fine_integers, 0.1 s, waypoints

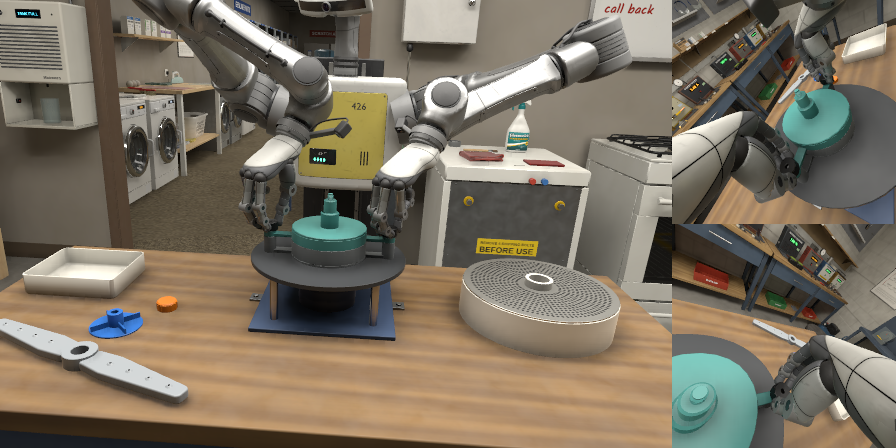R 552 -99 974, -1 -1 -100, 76 -65 0, 18, tips 16 32 134, 25 66 135, 7 67 135, -11 46 60. L 553 112 975, 0 0 -100, -77 64 0, 17, tips 16 -33 134, 26 -67 135, 6 -64 135, -11 -46 60. Base. Camera 1382 57 1245, -95 -5 -31, -6 100 4
55197,-9914,97417,28482,13175,-130,1765,1561,3248,13378,2527,6589,13542,702,6677,13501,-1080,4626,5981,55300,11192,97453,13253,-28459,-8,1686,1567,-3263,13350,2612,-6700,13550,618,-6438,13527,-1084,-4624,6008,0,0,0

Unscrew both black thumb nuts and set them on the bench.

55033,-10014,97327,24781,19385,-81,293,1858,6731,11883,2278,4812,12846,608,5101,12795,-1076,4550,6111,55117,11004,97339,19385,-24658,-73,136,1861,-6643,11872,2233,-4683,12755,539,-4799,12677,-1079,-4510,6116,6,-32,-7
